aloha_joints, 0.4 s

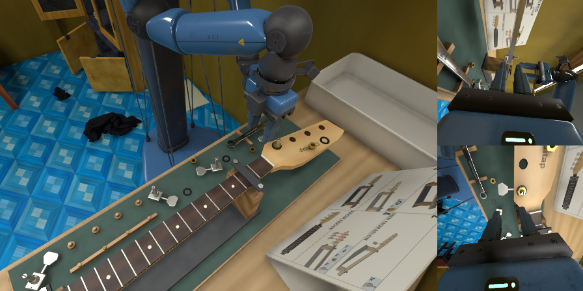R joints -13 12 98 0 -109 107, 494 -120 197, 1 1 -100, 100 -8 1, 40. L joints -30 -20 77 -2 33 -89, 403 23 134, 85 -52 0, 0 -1 100, 20. Torso joints 830. Base. Camera 697 -456 605, -44 44 -78, 66 75 6
[-0.526, -0.354, 1.339, -0.035, 0.583, -1.546, 0.21, -0.223, 0.212, 1.704, 0.005, -1.908, 1.872, 0.42, 0.830, 0.000, 0.000, 0.000]

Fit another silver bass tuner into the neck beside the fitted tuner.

[-0.506, -0.366, 1.346, -0.067, 0.592, -1.520, 0.21, -0.169, 0.097, 1.754, 0.001, -1.845, 1.129, 0.42, 0.830, 0.000, 0.000, 0.000]
